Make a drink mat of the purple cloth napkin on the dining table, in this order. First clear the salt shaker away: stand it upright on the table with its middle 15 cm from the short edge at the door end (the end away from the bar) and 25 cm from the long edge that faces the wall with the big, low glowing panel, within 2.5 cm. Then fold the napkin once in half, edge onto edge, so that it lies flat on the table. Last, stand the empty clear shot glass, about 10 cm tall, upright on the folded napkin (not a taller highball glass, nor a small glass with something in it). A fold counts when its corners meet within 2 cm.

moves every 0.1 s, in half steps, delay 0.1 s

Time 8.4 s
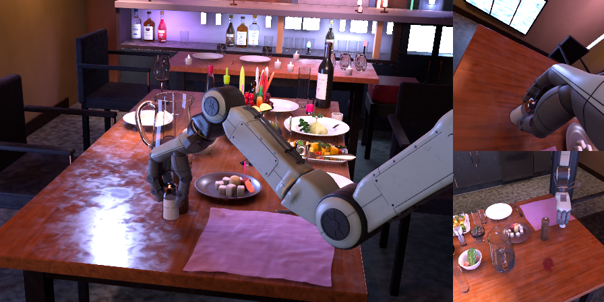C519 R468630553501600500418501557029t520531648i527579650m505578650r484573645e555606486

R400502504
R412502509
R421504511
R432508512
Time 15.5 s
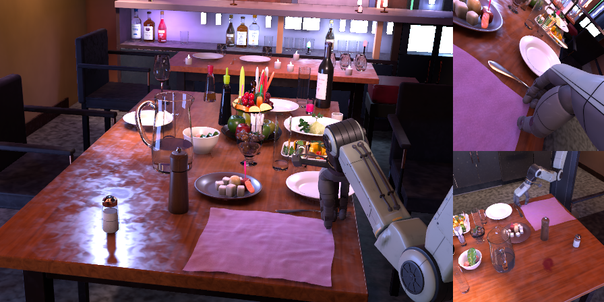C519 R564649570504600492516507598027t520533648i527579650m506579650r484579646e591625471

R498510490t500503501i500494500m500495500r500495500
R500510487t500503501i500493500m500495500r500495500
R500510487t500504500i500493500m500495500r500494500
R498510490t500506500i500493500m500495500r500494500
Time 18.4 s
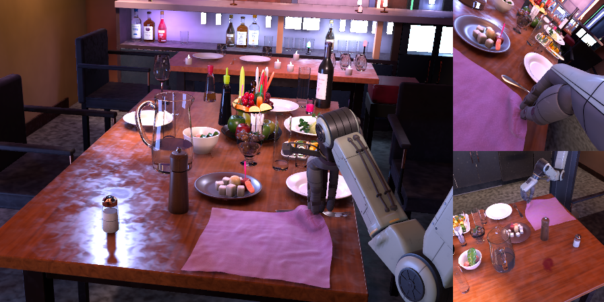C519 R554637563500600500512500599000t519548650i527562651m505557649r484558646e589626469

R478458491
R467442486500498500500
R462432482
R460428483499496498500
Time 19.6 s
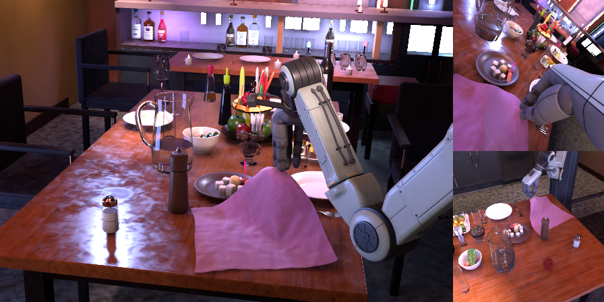C519 R533615571501600499504501600000t519548650i527562651m505557649r484558646e572614487

R448554515503492501500
R441538513501494502500
R451524511
R470516506503498501500
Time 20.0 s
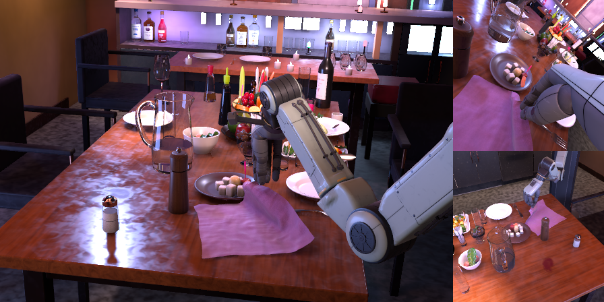C519 R520626575500600499499501600000t519548650i527562651m505557649r484558646e569613486

R486506503
hold
Rt503522492
hold
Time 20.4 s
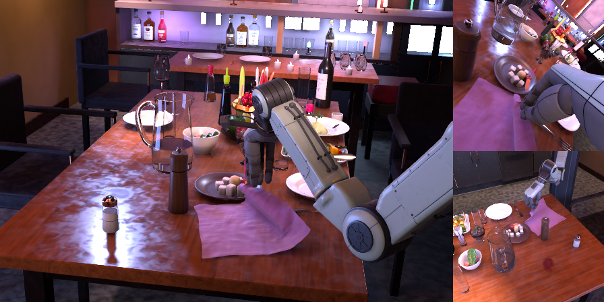C519 R518627575500600500499500600000t519548650i527562651m505557649r484558646e568613486

hold
hold
R488500502
R473504508499498503500
R450508514499494504500
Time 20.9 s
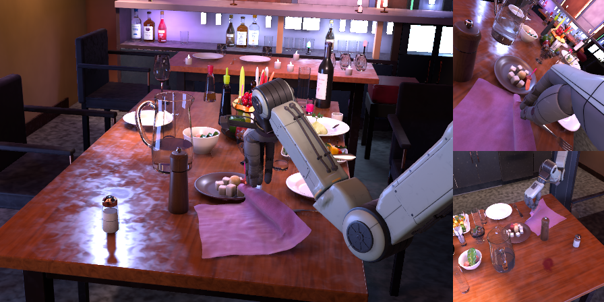C519 R518627576500600500499500600000t519548650i527562651m505557649r484558646e568613486

R431512521500492506500
R423520522499490509500
R426530520499490509500
R438544516501490508500
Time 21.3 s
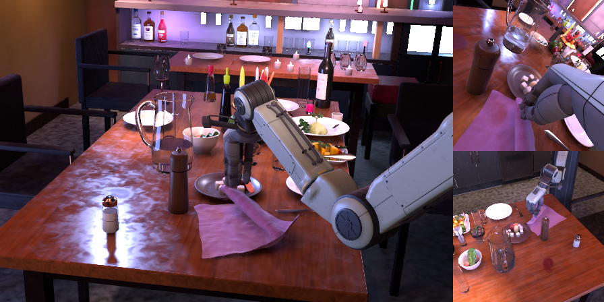C519 R504630580496600499493501600000t519548650i527562651m505557649r484558646e563608490

R450552509502492506500
R465556504501494504500
R477550500
R487542498
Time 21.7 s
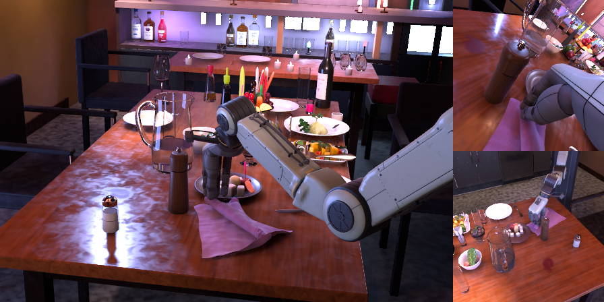C519 R492640582492600499487500599000t519548650i527562651m505557649r484558646e559606491

R493530498
R497516499
hold
hold
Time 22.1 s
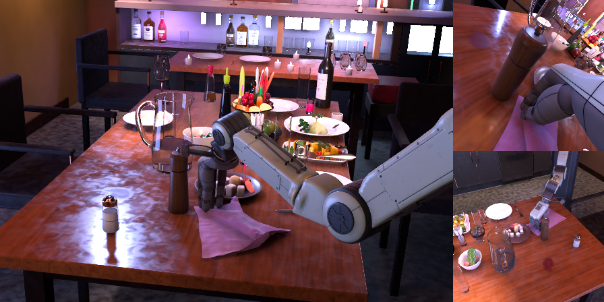C519 R490647582492600499486500599000t519548650i527562651m505557649r484558646e559606490

hold
Rt503519493i499489496m501498499r500502500
Rt502507496i500498498m500506500r499508500
Rt501493498i500510500m500513500r500511500
Rt501488499i500514500m500513500r500516501
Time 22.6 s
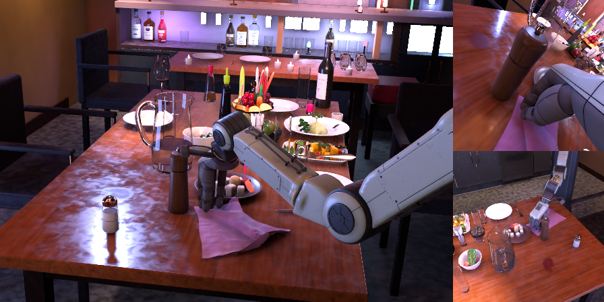C519 R490647582492600499486500599000t518549649i527564651m505560649r483563646e559606490

Rt501486501i500514500m500514501r501509499
Rt500492501i500506499m500508501r500506499
Rt500498500
Ri500499500
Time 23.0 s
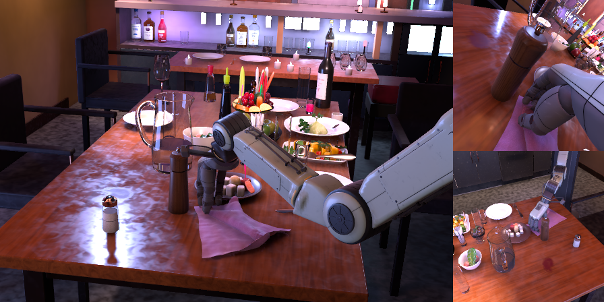C519 R490647582492600499486500599022t519536649i527577650m505576650r484575645e559606490

R500494500
R500482500
R504466499t500496501i500504500m500504500r500505500
R509452495500496500500t500495501
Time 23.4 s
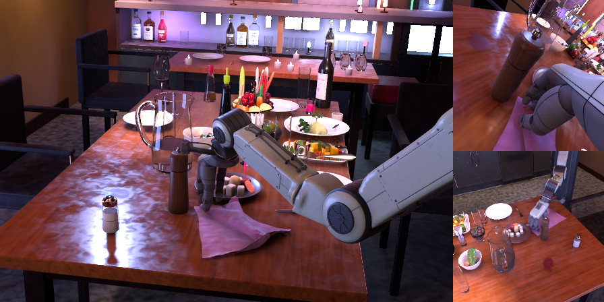C519 R490643582491600499487500599022t519536648i527577650m505577650r484577645e559606490

R525456487499488498500t500496500
R548474474501480496500
R568486465502472493500m500501500
R579490459502466493500
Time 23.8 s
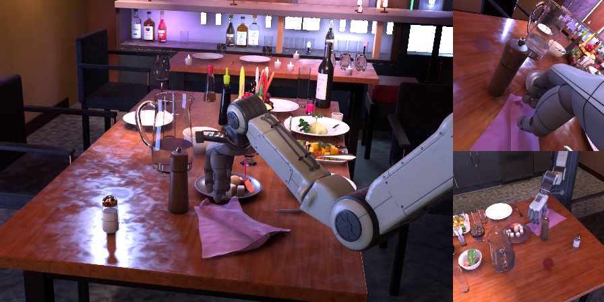C519 R498637578494600499475499597029t519532649i527580650m505580650r484581645e563609489

R582492456500464494500
R579492454500464494500
R575496456502466495500
R572506457503464497500
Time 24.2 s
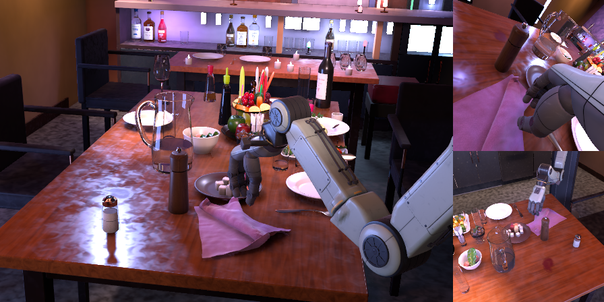C519 R515634568498600500451499587030t519532648i527580650m505581650r484581645e575618482

R566514459503464497500
R560518461502464499500
R556522461502464499500
R554524461502466499500
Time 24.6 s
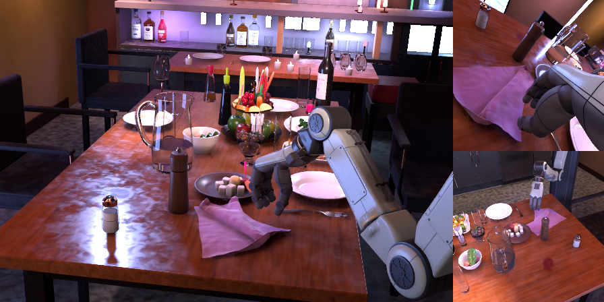C519 R529637559499600503429497570030t519532648i527580650m505581650r484581645e586624474

R544520469503472501500
R530514478501482502500
R517508488500490500500
hold
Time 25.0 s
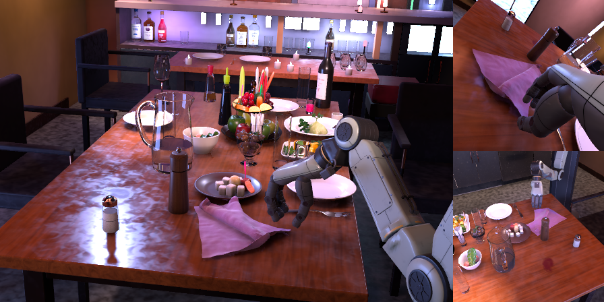C519 R537641553497600505417495556030t519532648i527580650m505581650r484581645e593627467

hold
hold
R501510502
R503522501
R502530499
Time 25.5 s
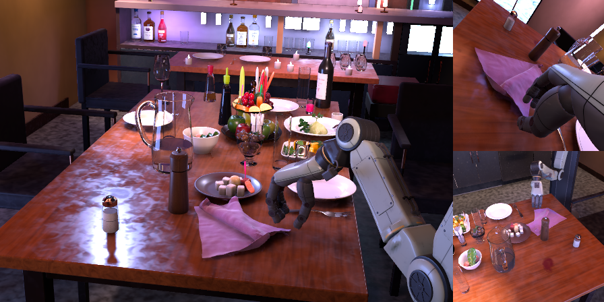C519 R538642553497600505417495555030t519532648i527580650m505581650r484581645e594627467

R500532500
R500528500
R500520500t500501500i500498500m500498500r500499500
R497510503500500500500t500504500i500495500m500495500r500496500
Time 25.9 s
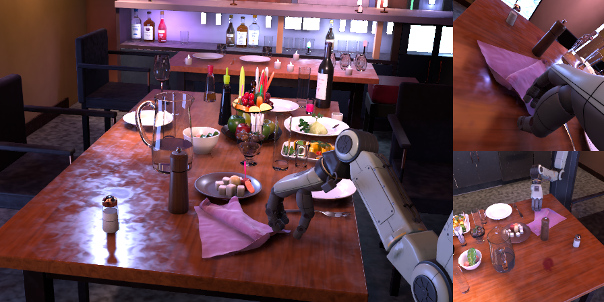C519 R538649553498600505417495555030t519532648i527580650m505581650r484581645e595628464

R495508504i500495500m500495500
R493508505t500505500i500494500m500495500r500496500
R493508505t500506500i500494500m500495500r500496500
R493508505t500506500i500494500m500495500r500496500
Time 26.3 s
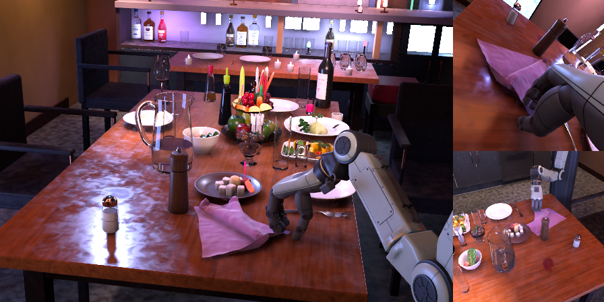C519 R537649553498600504417496555024t519532649i527575650m505575650r484577645e594628465

R493508505t500507500i500494500m500494500r500496500
R491510505t500508500i500494500m500494500r500496500
R491510505t500509499i500494500m500494500r500496500
R493510505t501510499i500494500m500494500r500496500
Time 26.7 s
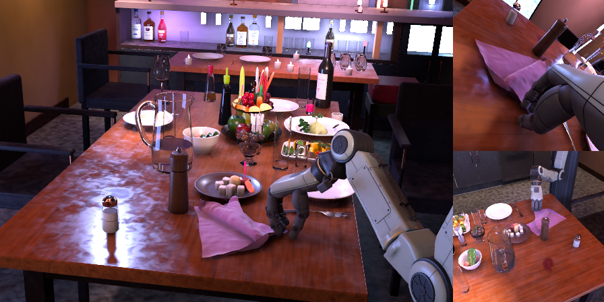C519 R536649554498600504417496555012t519536650i527566650m505567650r484571645e593627466

R493510505t501510499i500493499m500494500r500496500
R494510502t501509499m500494499r500495500
Rt501508499m500495499r500495500
Rt501508499m500497500r500495500
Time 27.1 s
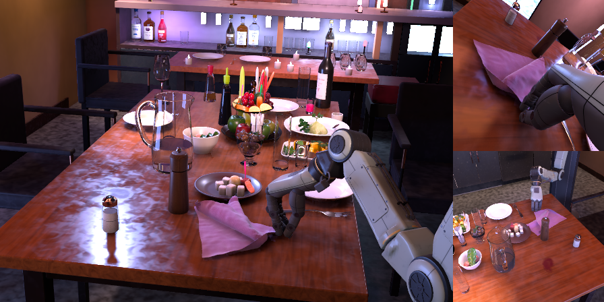C519 R535649555498600504417496555000t519543650i527559650m505561650r484566645e593627467

Rt501508499r500495500
Rt501509499r500495500
hold
Rt501509497i499495498m500498499
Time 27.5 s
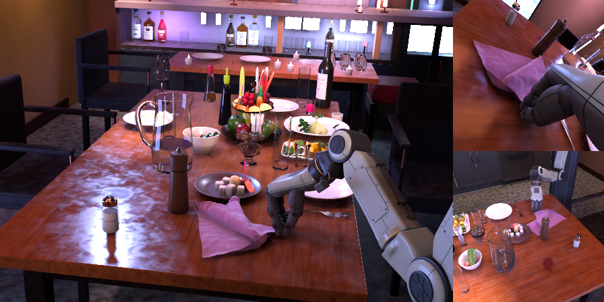C519 R535649555498600505417496555000t519546650i528560650m505558650r484560645e593627466

Rt502515495i499491497m500496498
Rt503521492i499488495m501495497
Rt503521492i499488495m501495497
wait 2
R497504499
R494498496498504501500
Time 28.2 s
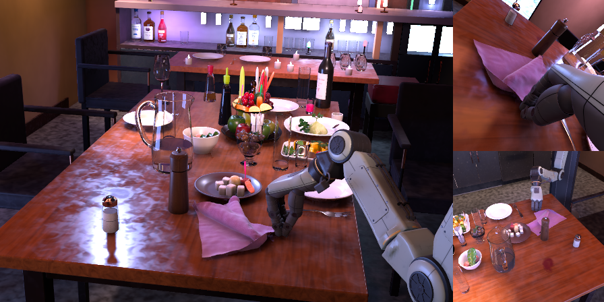C519 R535649555498600505417496555000t518549649i527560650m505557649r484558645e593627466

R490484489497508499500
R483468483497510499500
R482458481497512499500
R480456480495514498500
